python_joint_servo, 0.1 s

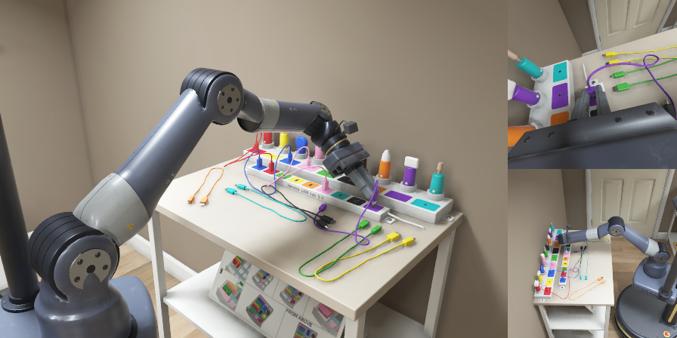R joints -27 60 44 -52 81 -81, 694 126 60, 36 -69 -63, -88 -47 1, 15. Torso joints 343. Base. Camera 151 -653 481, 29 88 -37, 95 -31 0
arm.servo_j([-0.466, 1.042, 0.762, -0.904, 1.412, -1.407])
arm.gripper.move(0.015)
torso.move(0.343)
base.move(0.000, 0.000, 0.000)

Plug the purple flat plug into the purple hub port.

arm.servo_j([-0.465, 1.046, 0.765, -0.896, 1.408, -1.402])
arm.gripper.move(0.000)
